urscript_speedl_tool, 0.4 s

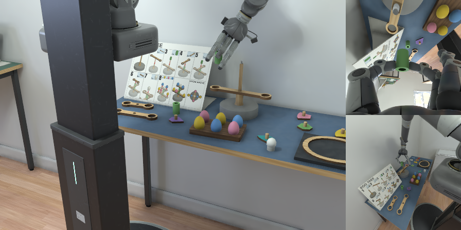R 185 403 1573, -52 85 10, -20 0 -98, 27, tips 0 -29 157, 30 95 176, 0 22 159, -30 97 176. Base. Camera 668, 0 39 92, 100 1 0

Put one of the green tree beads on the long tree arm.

speedl(in_tool([0.092, -0.026, -0.167, 0.00, 0.00, 0.00]), a=5)
rq_move(235)
set_thumb([0.000, 0.000, 0.000])
set_index([0.000, 0.000, 0.000])
set_middle([0.000, 0.000, 0.000])
set_ring([0.000, 0.000, 0.000])
set_base([0.000, 0.000, 0.000])
